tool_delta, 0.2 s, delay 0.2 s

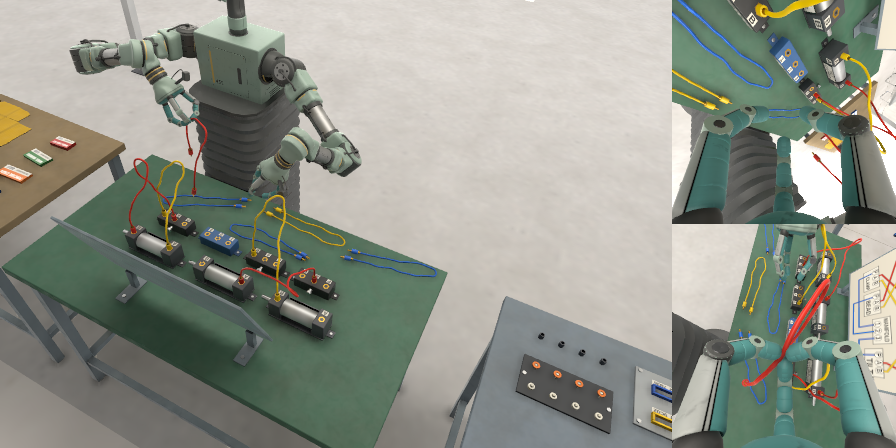R -406 838 1238, 57 74 -35, -64 13 -76, 6, tips 0 -12 132, 8 6 132, -9 7 131. L -194 994 1112, -54 84 7, -53 -27 -80, 40, tips 0 29 147, 24 -14 147, -24 -14 146. Base. Camera 1234, 4 71 70, 100 -6 0

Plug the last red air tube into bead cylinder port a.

R541484551500506478494t500503498i496497497m504497497 L500500500500500500501t500500500i500500500m500500500 B500500500
